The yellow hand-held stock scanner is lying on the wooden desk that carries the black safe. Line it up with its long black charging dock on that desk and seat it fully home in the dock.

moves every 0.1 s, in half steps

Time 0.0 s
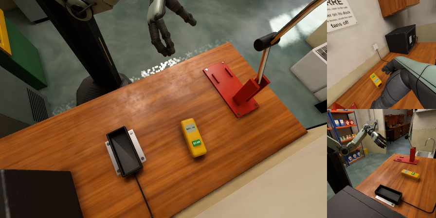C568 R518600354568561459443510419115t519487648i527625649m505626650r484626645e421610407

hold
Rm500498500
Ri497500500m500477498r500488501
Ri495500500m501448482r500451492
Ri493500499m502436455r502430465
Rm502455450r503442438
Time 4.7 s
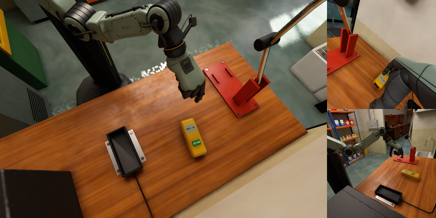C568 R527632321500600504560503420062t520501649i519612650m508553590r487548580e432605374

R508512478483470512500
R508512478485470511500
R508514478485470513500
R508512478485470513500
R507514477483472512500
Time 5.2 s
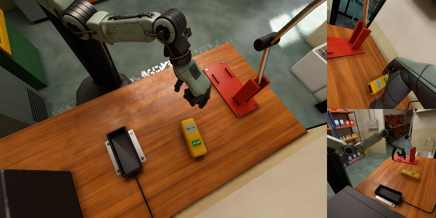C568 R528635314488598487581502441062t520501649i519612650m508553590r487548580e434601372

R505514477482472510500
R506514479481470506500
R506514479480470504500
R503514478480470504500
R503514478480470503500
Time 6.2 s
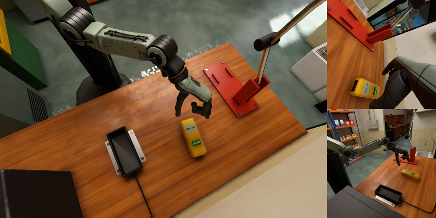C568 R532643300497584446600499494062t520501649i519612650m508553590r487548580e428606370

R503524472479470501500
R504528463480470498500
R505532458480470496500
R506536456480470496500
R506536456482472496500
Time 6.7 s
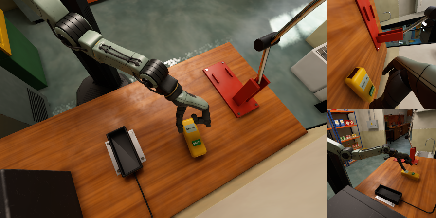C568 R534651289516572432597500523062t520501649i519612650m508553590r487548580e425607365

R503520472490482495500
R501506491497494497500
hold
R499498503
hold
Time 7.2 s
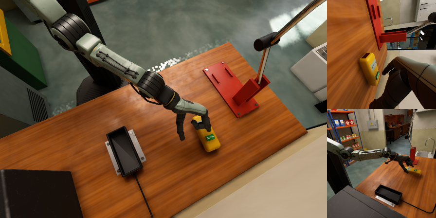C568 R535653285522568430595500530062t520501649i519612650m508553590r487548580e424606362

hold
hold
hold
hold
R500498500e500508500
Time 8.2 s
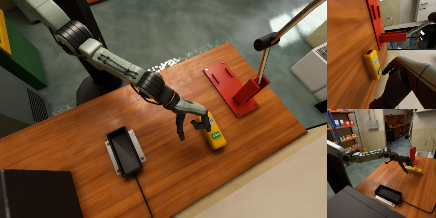C568 R535653285522568430595500530062t520501649i519612650m508553590r487548580e424613362

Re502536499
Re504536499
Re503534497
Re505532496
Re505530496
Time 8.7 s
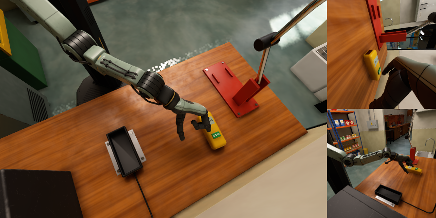C568 R535653285522568430595500530062t520501649i519612650m508553590r487548580e424622362

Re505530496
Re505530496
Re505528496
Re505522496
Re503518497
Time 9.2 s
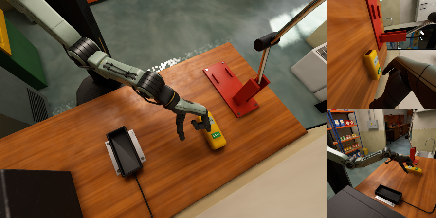C568 R535653285522568430595500530062t520501649i519612650m508553590r487548580e426630361

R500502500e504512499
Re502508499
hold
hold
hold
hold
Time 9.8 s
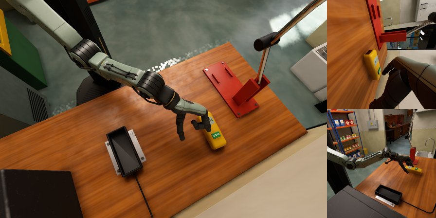C568 R535653285522568430595500530062t520501649i519612650m508553590r487548580e426632360

R522500509500498500500
R544500517500496500500
R554500522500494500500
R554500522500494500500
R553500520500494500500
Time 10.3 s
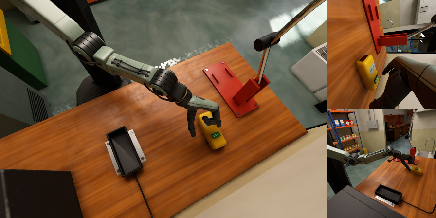C568 R547653290525568431594500534062t520501649i519612650m508553590r487548580e432623361

R549500520500494500500
R530500513
hold
hold
hold
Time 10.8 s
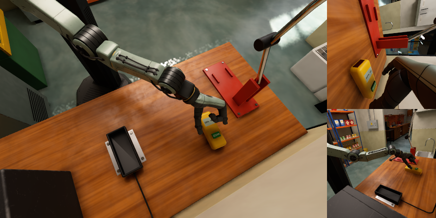C568 R552653292526568432593500536062t520501649i519612650m508553590r487548580e437616361

hold
R507516502t500501500i500499500
R514532504t500504500i500496500
R512540504
R506538504t500504500i500496500
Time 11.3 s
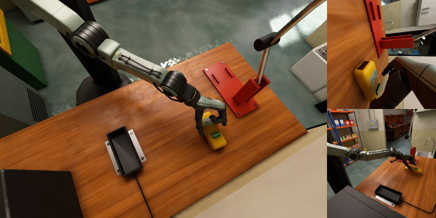C568 R555660292526568432593500536057t520504649i519608650m508553590r487548580e439612361

R501530504t500504500i500496500
R501520502t500504500i500496500
R500510500t500504500i500496500
Rt500504500i500496500
Rt500504500i500496500
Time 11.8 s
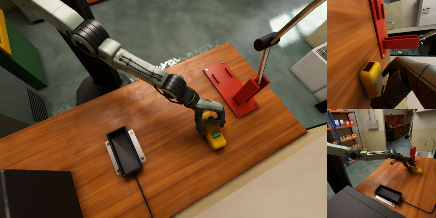C568 R555664293526568432593500536048t520510649i520602650m508553590r487548580e439610361

Rt500504500i500496500
Rt500504500i500496500
Rt500504500i500496500
Rt500504500i500495500
Rt500504500i500495500
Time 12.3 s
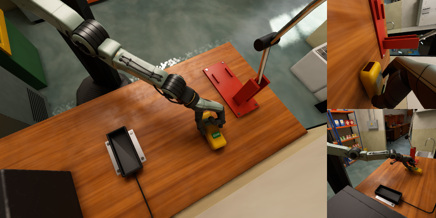C568 R555664293526568432593500536039t520516649i519596650m508553590r487548580e439610361

Rt500504500i500500499
Rt499500500i500499500
Rt501515498i502484498m500500498r500500498
Rt502529494i504469494m500500496r500500496
Rt503540490i505460489
Ri505461489m500500496r500500496
R500496500t504541489i506459488m500500496r500500497
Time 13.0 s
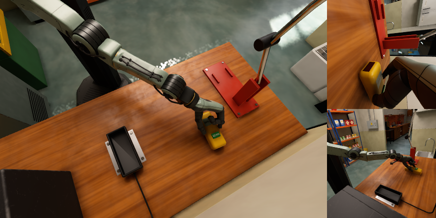C568 R555664293526568432593500536035t519519649i519593650m508553585r487548576e439610361

R500474500t504541489m500500496r500500497
R497448499m500500496r500501497
R486440496
R471446495m500500496r500501497
R460458492500498500500
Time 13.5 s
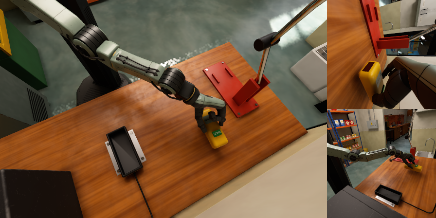C568 R552653292526568432593500536035t520519649i521593650m508553579r487550571e436617361

R445474487m500501497r500501497
R431490483500498500500
R418498481
R404498477500498500500r500501499
R397500475500496500500
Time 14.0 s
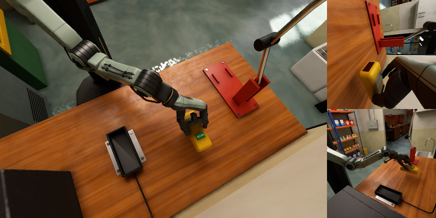C568 R532650288528568433592500538035t520519649i521593650m508554576r487551568e424635360

R392500475
R392498473501498502500
R392498475501498502500
R392498475500498500500
R392498475500496500500
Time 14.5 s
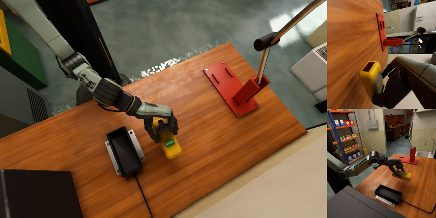C568 R503650281531568433591499541035t520519649i521593650m508554576r486551567e406648358

R392498473
R392498473501498502500
R392500475501498502500
R392498475501498502500
R403502475501496502500
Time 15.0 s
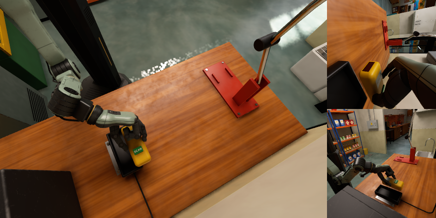C568 R474649274532568434590500544035t520519649i521593650m508554576r486551567e391655355

R424514481
R451520487
R479512494
R495502497
hold
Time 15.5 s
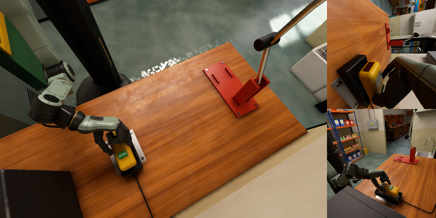C568 R462652271533568435589500545035t520519649i521593650m508554576r486551567e385657355

hold
hold
R500502500
R502508499499502498500
R502516499
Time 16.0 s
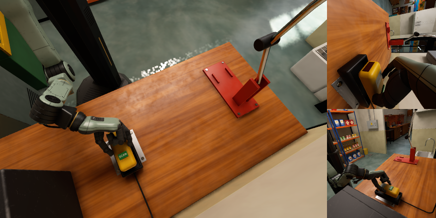C568 R463654271533568434590500544035t520519649i521593650m508554576r486551567e385658356

R500520500
R498524501
R498526501
R499524503
R501520502
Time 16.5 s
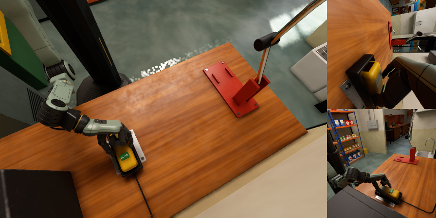C568 R462661271533568434590500544035t520519649i521593650m508554576r486551567e383660358

R500512500
R498502501
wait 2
R500500500t503531493i503469493
R500498500t501511499i501489499
Rt500499500i501500500
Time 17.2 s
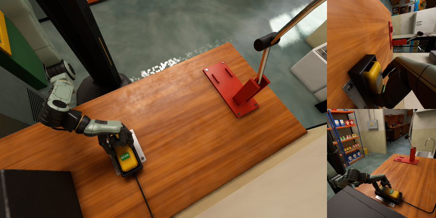C568 R462662271533568434590500544036t520519649i520594650m508554576r486551567e383660359

R500496500i501500500
Ri500501500
R500492500t499500500
R499480503t500498500i500502500
R497464505t499493500i499506500m500499504r500499503
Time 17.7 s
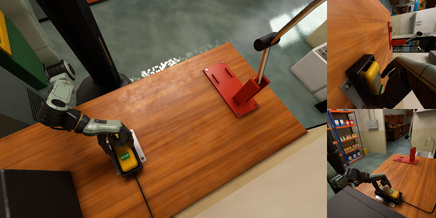C568 R462659271533568434590500544040t520516649i521596650m508554576r486551567e383660358

R495444510t500491500i499510500m500499508r500498507
R489428518t500490500i499511500m500498509r500497508
R486424528t500491500i500510500m500500507r500498507
R482424535t500493500i500507500m500500505r500499505
R481428538i500503500
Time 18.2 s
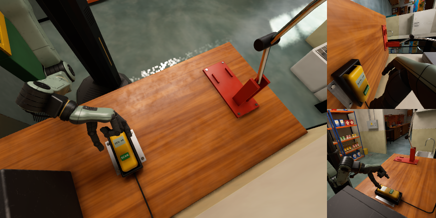C568 R459641277533568434590500544060t520503649i520611650m508552587r487548578e385657354

R482434535m500500502r500500502
R489460523
hold
R500500500
hold
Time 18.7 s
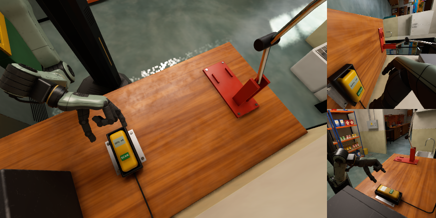C568 R457632282533568434590500544062t520501649i520612650m508552589r487548579e386655352

hold
hold
hold
hold
hold
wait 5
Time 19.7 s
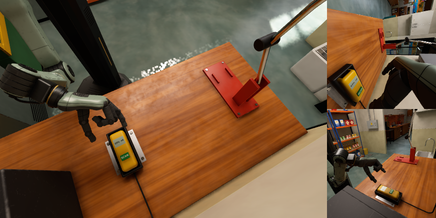C568 R457632282533568434590500544062t520501649i520612650m508552589r487548579e386655352

hold
hold
hold
hold
hold
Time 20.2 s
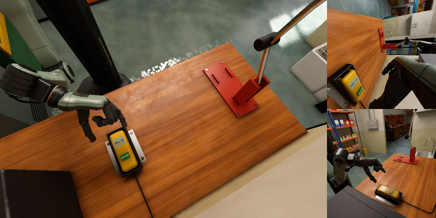C568 R457632282533568434590500544062t520501649i520612650m508552589r487548579e386655352

done
